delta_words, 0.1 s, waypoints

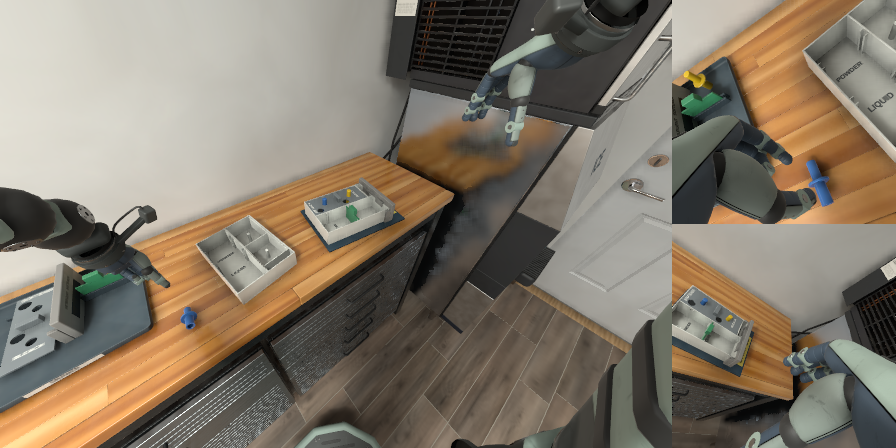R 228 122 345, -1 100 0, -14 0 99, 81, tips 13 -10 103, 18 89 104, 3 90 105, -11 90 102. L -364 409 261, 47 87 -15, 71 -47 -52, 18, tips 13 -18 104, 12 -60 105, 6 -37 63, -8 -34 56. Base. Head -8 43. Camera 1578, 0 68 73, 100 0 0

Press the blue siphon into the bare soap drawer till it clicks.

R right 0 tipaway 0t500500500 L left 2 down 2 away 3 tipaway 2 cw 12 tipright 6 close 1t499499500i500500500m500500499r500500500 B500500500
